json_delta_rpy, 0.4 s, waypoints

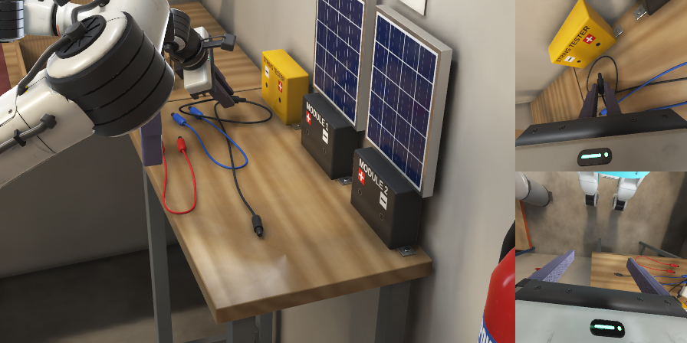R 373 3 285, 0 0 -100, 0 100 0, 128. L 614 538 57, 49 42 -76, -15 -82 -55, 16. Camera 260 -918 767, 24 83 -51, 96 -27 1

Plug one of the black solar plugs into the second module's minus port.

{"right": {"position": {"x": 0.0, "y": -0.1, "z": -0.1}, "rotation": {"roll": -0.1, "pitch": 0.0, "yaw": 0.0}}, "left": {"position": {"x": 38.2, "y": 51.6, "z": -6.9}, "rotation": {"roll": 1.7, "pitch": -8.5, "yaw": 7.4}, "grip": 0.00}}
